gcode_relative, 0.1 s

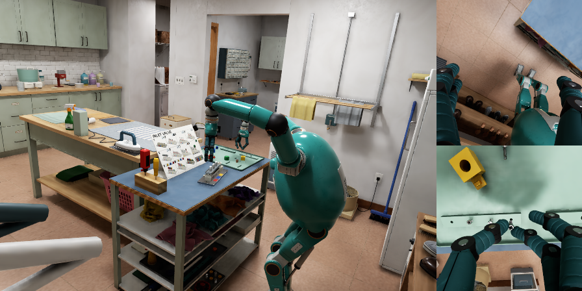R 522 -565 895, 1 0 -100, 98 -22 0, 13, tips 0 -9 146, 12 34 147, -12 9 146. L 398 425 1156, 0 0 -100, 35 -94 0, 126, tips 0 75 145, 12 -74 147, -12 -74 147. Base. Camera -93 1633 1597, 33 -90 -29, -93 -37 7

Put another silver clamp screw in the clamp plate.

T1 G91 G1 X-2.9 Y25.9 Z4.4 A0.1 B0.1 C0.5 S0.0
